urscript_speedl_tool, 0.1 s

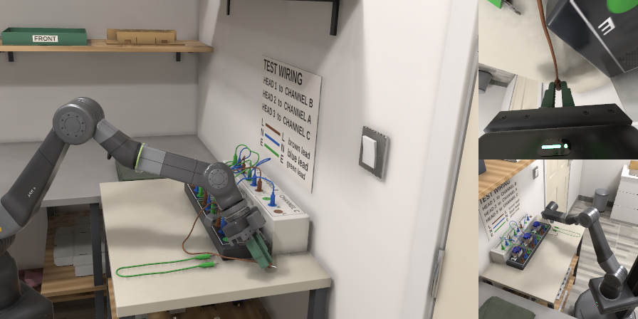R 84 601 1074, 53 80 -27, 46 -1 89, 12. Base. Camera 636, 1 31 95, 100 -4 0

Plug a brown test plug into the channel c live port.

speedl(in_tool([-0.049, 0.047, -0.111, -0.25, -0.04, 0.94]), a=5)
rq_move(255)
set_base([0.000, 0.000, 0.00])
